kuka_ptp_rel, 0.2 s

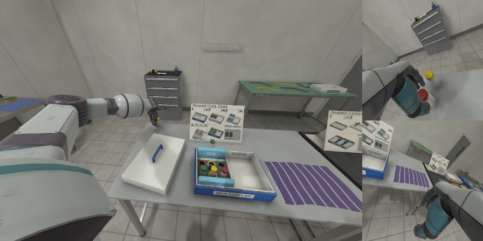R joints 86 102 -82 139 55 -52 51, 460 -424 232, 1 0 -100, 100 0 1, 60, tips 22 18 153, 30 98 155, 6 98 155. L joints 89 74 -92 74 51 -59 81, 685 786 93, 0 0 -100, -45 -89 0, 50, tips 21 -23 153, 30 -93 155, 6 -93 154. Torso joints 524. Base. Head 39 34. Camera 151 56 698, 65 52 -56, 63 -78 0

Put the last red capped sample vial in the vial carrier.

R: GRIP(59.6)
L: GRIP(41.6)
L: SET_thumb({thumb_x -0.1, thumb_y -5.3, thumb_z 0.0})
L: SET_index({index_x 0.0, index_y 4.5, index_z 0.0})
L: SET_middle({middle_x 0.5, middle_y 4.8, middle_z 0.7})
